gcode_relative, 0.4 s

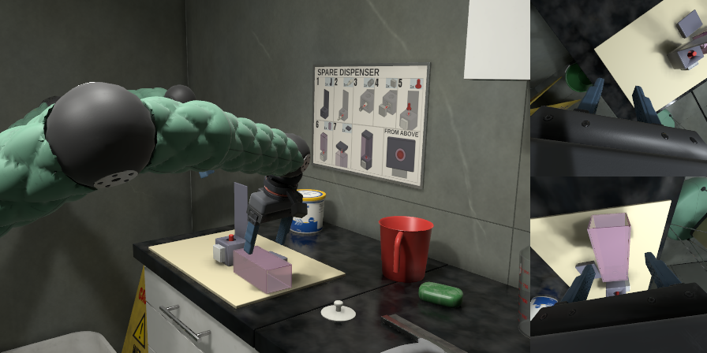R 795 -25 106, -16 28 -95, -87 -50 0, 82. L 711 367 192, 32 -14 -94, -40 -92 0, 48. Base. Camera 569 -1074 465, 21 96 -20, 98 -21 0

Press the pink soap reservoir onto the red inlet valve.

T1 G91 G1 X15.3 Y-19.0 Z-11.9 A4.6 B2.3 C-9.1 S81.8
T2 G91 G1 X0.0 Y-0.5 Z0.2
